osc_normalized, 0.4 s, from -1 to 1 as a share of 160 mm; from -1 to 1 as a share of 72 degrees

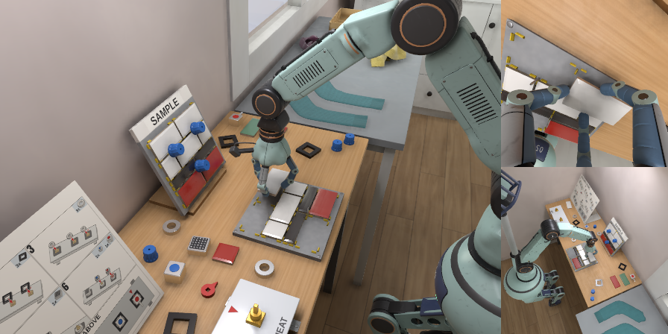R 482 -28 56, -1 1 -100, 0 -100 -1, 53, tips 0 -33 142, 31 17 143, -31 16 143. Base. Camera 213 735 732, 31 -73 -61, -92 -39 -1

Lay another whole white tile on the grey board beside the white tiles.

[0.015, 0.000, -0.101, -0.020, 0.077, 0.019, 0.47, 0.000, 0.000, 0.000, 0.000, 0.000, 0.000, 0.000, 0.000, 0.000, 0.000, 0.000, 0.000]
